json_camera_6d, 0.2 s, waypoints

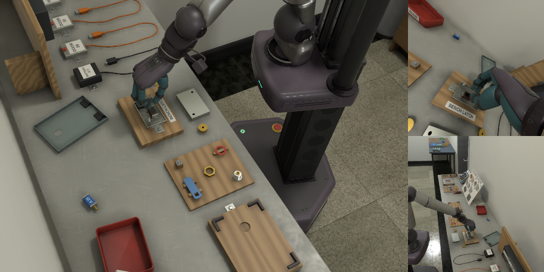R -134 -90 1220, -5 59 81, -88 35 -31, 7, tips 16 38 122, 23 60 124, 6 59 124, -10 40 64, -21 39 58. Base. Camera 1013, 6 -59 -80
{"arm": {"position": [-0.134, -0.090, 1.220], "rotation": [0.466, 0.728, -0.503, -0.883, 0.348, -0.315], "gripper": 0.007, "thumb": [0.016, 0.038, 0.122], "index": [0.023, 0.060, 0.124], "middle": [0.006, 0.059, 0.124], "ring": [-0.010, 0.040, 0.064], "little": [-0.021, 0.039, 0.058]}, "base": [0.000, 0.000, 0.000]}

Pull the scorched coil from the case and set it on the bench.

{"arm": {"position": [-0.134, -0.090, 1.221], "rotation": [0.466, 0.727, -0.504, -0.883, 0.346, -0.317], "gripper": 0.019, "thumb": [0.015, 0.030, 0.125], "index": [0.024, 0.064, 0.125], "middle": [0.007, 0.064, 0.125], "ring": [-0.010, 0.040, 0.066], "little": [-0.021, 0.039, 0.060]}, "base": [0.000, -0.001, 0.000]}
